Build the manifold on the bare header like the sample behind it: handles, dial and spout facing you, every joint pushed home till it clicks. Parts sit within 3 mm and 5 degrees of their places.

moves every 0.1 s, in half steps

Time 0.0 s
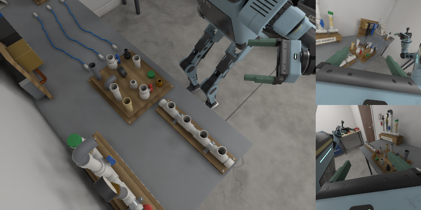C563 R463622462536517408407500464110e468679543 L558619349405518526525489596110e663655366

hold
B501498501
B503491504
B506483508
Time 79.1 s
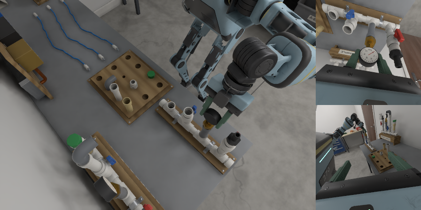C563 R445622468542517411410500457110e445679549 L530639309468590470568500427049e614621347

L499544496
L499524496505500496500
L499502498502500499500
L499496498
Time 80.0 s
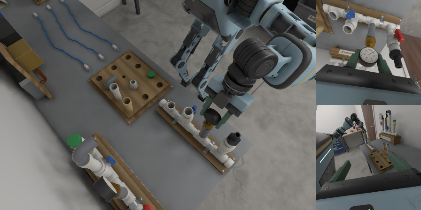C563 R445622467542517411410500457110e445679549 L530639309468590470568500427053e614621347

hold
hold
L500496500
L505472504e497486502
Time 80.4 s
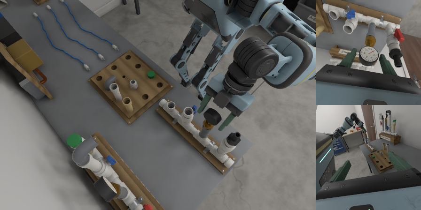C563 R445622467542517411410500457110e445679549 L530638308468590471568500427068e614621347

L507442513
L491426526
L470430537
L438464544
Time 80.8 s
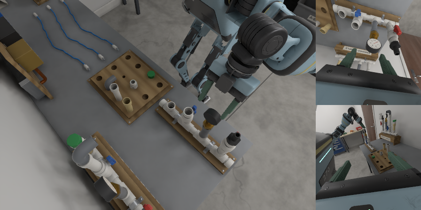C563 R445622467542517411410500457110e445679549 L528625313468590471568500426068e609616346

L415506549
L405536549
L405546546500500500495e436492489
L407554545
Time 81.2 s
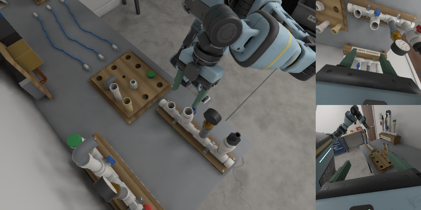C563 R445622467542518411410500457110e445679549 L509630324468590471568500427067e595614343

L412554541500500500493
L412558541
L412560541
L412562541
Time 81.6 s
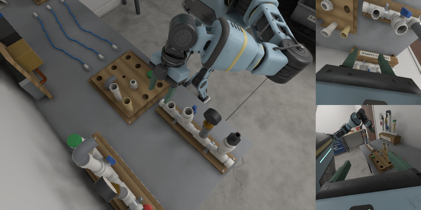C563 R445622467542518411410500457110e444679549 L490642333469590471568500427060e580616342

L412560539
L412562539
L415564536500500500497
L419568531e424516518
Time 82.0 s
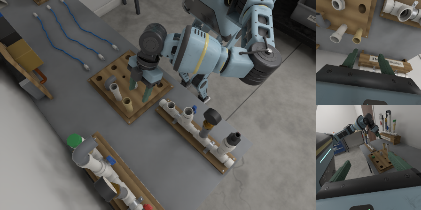C563 R445622467542518411410500457110e444679549 L471655341469591471568500427057e563620343

L427568525
L451554513
L475544506498502501500
L492524499
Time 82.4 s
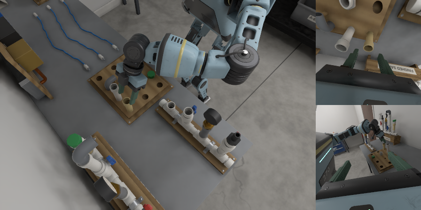C563 R445622467542517411410500457110e445679549 L460667344469591471568500427057e552624346

L498510497
L499502498
hold
hold
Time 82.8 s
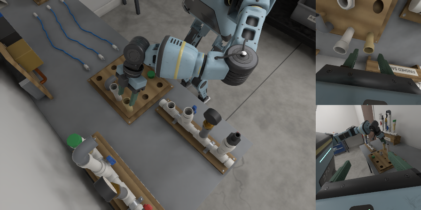C563 R445622467542517411410500457110e445679549 L459669344468590471568500426057e552624346

hold
L496524498
L491546494500500500492
L491550494
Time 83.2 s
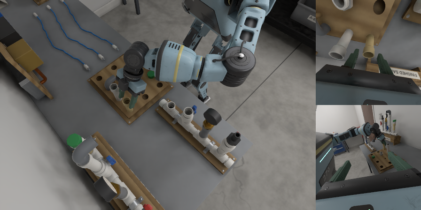C563 R445622467542517411410500457110e445679549 L458675343469590471568500426049e552627347

L494534495500500500493
L496522498
L499508498
L500504500
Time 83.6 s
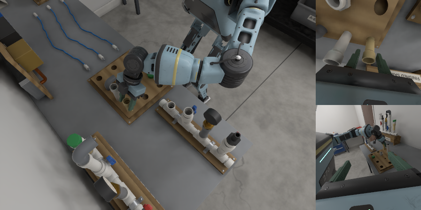C563 R445622467542517411410500457110e445679549 L458679343469590471568500426047e551629347

L500502500500500500460
L500500500500500500460
L500500500500500500467
hold
L502496499
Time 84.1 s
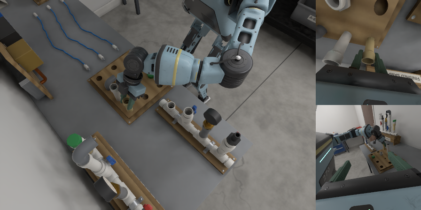C563 R445622467542517411410500457110e445679549 L458679343469590471568500426033e551629347

L502474499
L507450500
L535436497
L565434495
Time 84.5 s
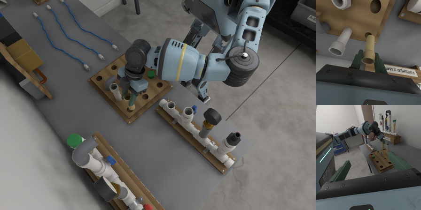C563 R445622467542517411410500457110e445679549 L463669343469590471568499426033e554625346

L587438491
L596452493
L600458492
L602462491
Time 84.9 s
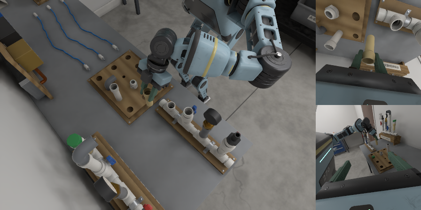C563 R445622467542517411410500457110e445679549 L483658341468590470568500426033e572621342

L599472490
L593482492
L568498495
L539510496
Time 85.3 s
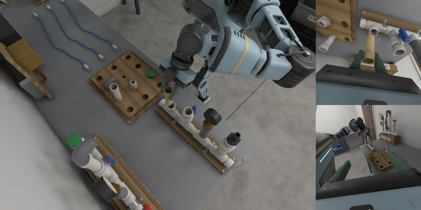C563 R445622467542517411410500457110e445679549 L500655340468590471568500426033e590621341

L516514498
L504510499
hold
hold
hold
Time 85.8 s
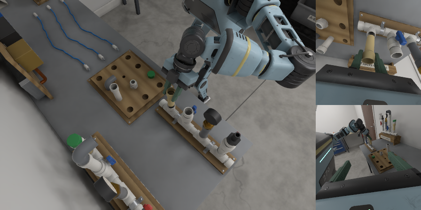C563 R445622467542517411410500457110e445679549 L501657339469590471568499426033e593622342

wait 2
L500508500501500502500
L501518502
L501522502501500502500
L500520500
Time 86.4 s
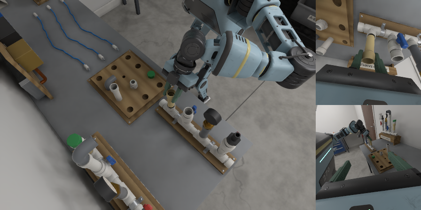C563 R445622467542517411410500457110e445679549 L501660340468590471568501426033e594623342

L500522500
L500526500
L499528498502500499500
L499528498503500498500e500500500
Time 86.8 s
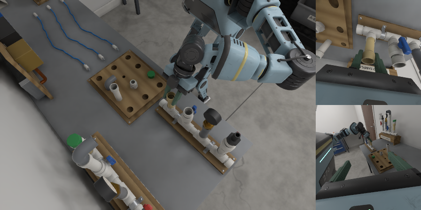C563 R445622467542517411410500457110e445679549 L501665339468590471568501426033e594625342

L500532500
L499540498505500496500
L499546498
L499548498505500494500
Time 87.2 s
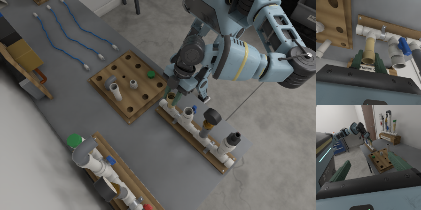C563 R446622468542517411410500457110e445679549 L501665339468590471568501426033e594624342

hold
L499544498
L499524498503500498500
L498502501502500499500
L498498501
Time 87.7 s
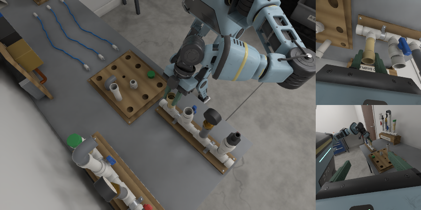C563 R445622467542517411410500457110e445679549 L501665339468590471568501426033e594624342

L498496501500500500500
hold
hold
L500500500
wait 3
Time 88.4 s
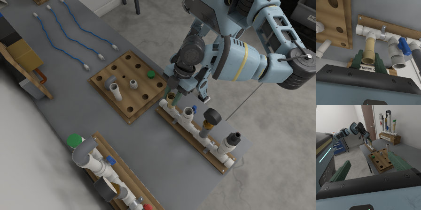C563 R445622467542517411410500457110e445679549 L502665339468590471568501426033e594624342

L500500500500500500519
hold
hold
hold
L500498500
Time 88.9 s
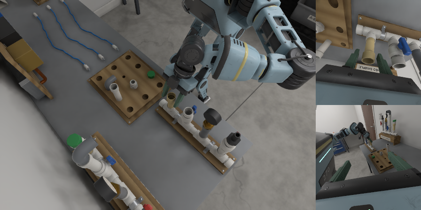C563 R445622467542517411410500457110e445679549 L501665339468590471568501426052e594624342

L502478503
L506452508
L499434523
L485432538
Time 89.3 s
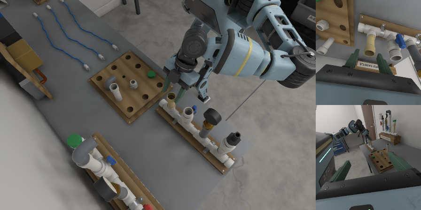C563 R445622467542517411410500457110e445679549 L502656341468590471568501426052e594622342

L460460554502500499500
L438500562502500499503
L428532564e412494501
L430544560e413504506
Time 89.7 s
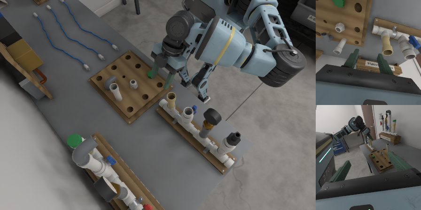C563 R445622467542517411410500457110e445679549 L491654354469591472568501427055e578619341

L433548558499500498500e417512508
L435556557e418518512
L431556555
L432558553502500499503
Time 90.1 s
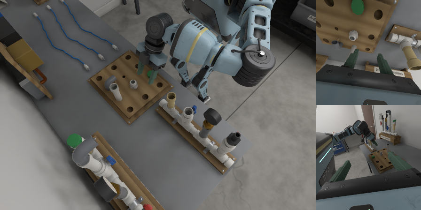C563 R445622467542518411410500457110e445679549 L476665366470591471568500427055e560622344

L438556547
L444556538
L462546522
L480532510
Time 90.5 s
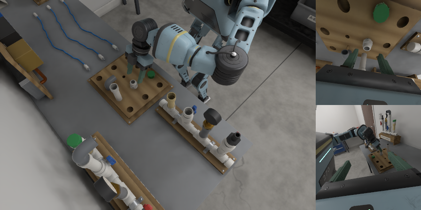C563 R445622467542517411410500457110e445679549 L465677374470591472568500427058e547628349

L492518503
L498508501
L500504500
hold
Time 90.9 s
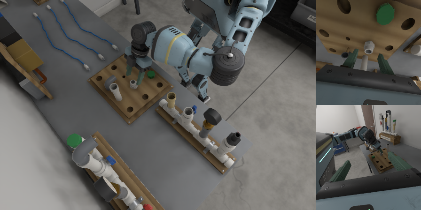C563 R445622467542517411410500457110e445679549 L464679374470591472568500427058e546629349

hold
L496524495500500500497
L494544492
L493548493500500500491
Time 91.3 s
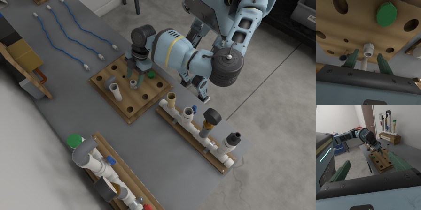C563 R445622467542517411410500457110e445679549 L463684373470591472568500427055e546631349

L494534495498502501492
L496520498
L499508498500500500500
hold
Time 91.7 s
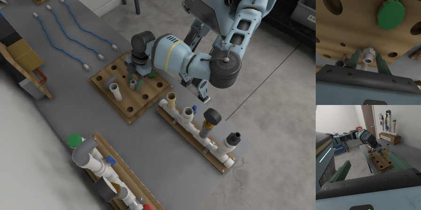C563 R445622467542517411410500457110e445679549 L462689373470591472568500426047e545634350

hold
L500500500500500500460
L500500500500500500460
L500500500500500500467
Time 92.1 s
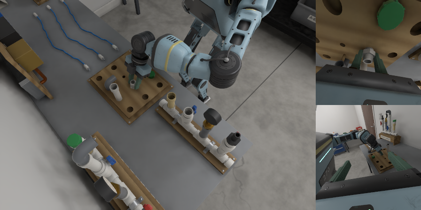C563 R445622467542517411410500457110e445679549 L462689373470591472568500426032e545634350

hold
L500496500
L500472500
L505446496
L520422483
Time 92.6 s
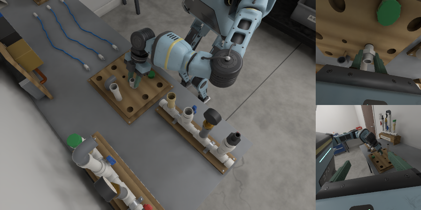C563 R445622467542517411410500457110e445679549 L462683372470591472568500426032e546631349

L541414468
L558414454
L567424447
L570430443
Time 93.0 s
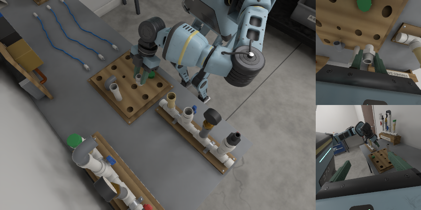C563 R445622467542517411410500457110e445679549 L474666363469591472568500426032e559623344

L571434441
L576438441e585470488
L577438440
L576446438
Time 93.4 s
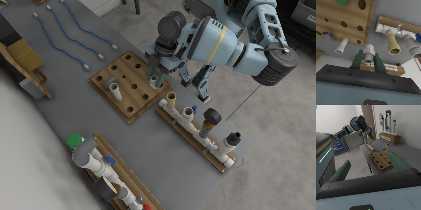C563 R445622467542517411410500457110e445679549 L489652351469591472567500426032e577618341

L573460440
L556482455
L536500472
L517510486
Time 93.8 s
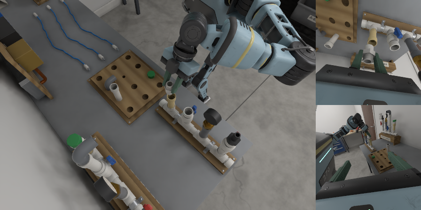C563 R445622467542517411410500457110e445679549 L502647341469591472567500426032e591618342

L505508494
hold
hold
hold
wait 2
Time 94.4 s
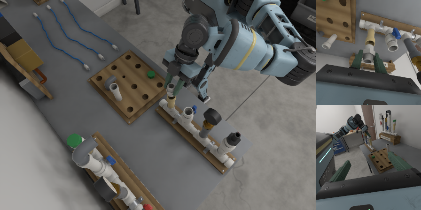C563 R445622467542517411410500457110e445679549 L502648340470591472568500426032e592619342

L500510500
L500518500501500502500
L502522499
L502520499
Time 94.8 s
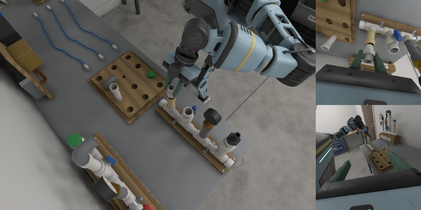C563 R445622467542517411410500457110e445679549 L502651340469591472568500426032e593620342

L500522500
L500526500502500499500
L500530500
L500530500503500498500
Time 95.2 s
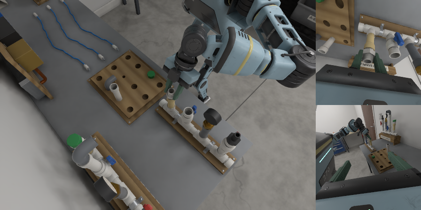C563 R445622467542517411410500457110e445679549 L502656340469591473568501426032e593622342

L500532500504500495500
L500542500505500494500
L500548500507500493500
L500552497
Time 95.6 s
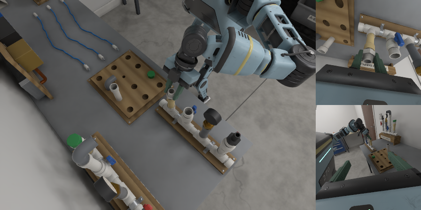C563 R445622468542517411410500457110e445679549 L503656340469591472568501427032e593622342

hold
L499546498
L500524500504500495500
L501504502502500499500
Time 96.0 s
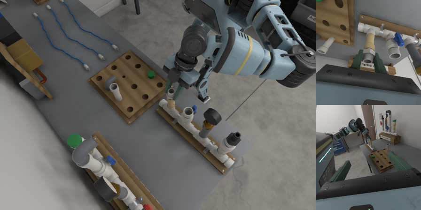C563 R445622468542517411410500457110e445679549 L503656340469591472568500427032e593622342

L500498503500500500500
hold
hold
hold
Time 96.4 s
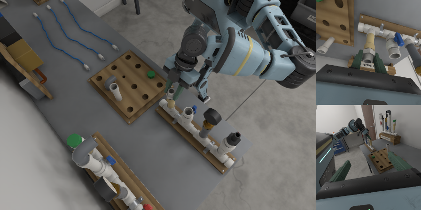C563 R445622467542517411410500457110e445679549 L503656340469591472568500427032e593622342

L498498501500500500519
hold
L501498502
hold
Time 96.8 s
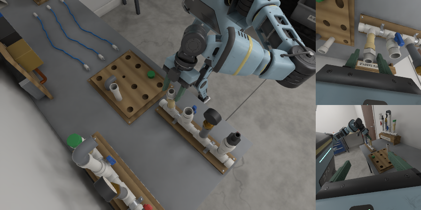C563 R445622467542517411410500457110e445679549 L502656341469591472568500427051e593622342

L502496499
L504474502e498484501
L507452513e498476501
L496450540e480476500
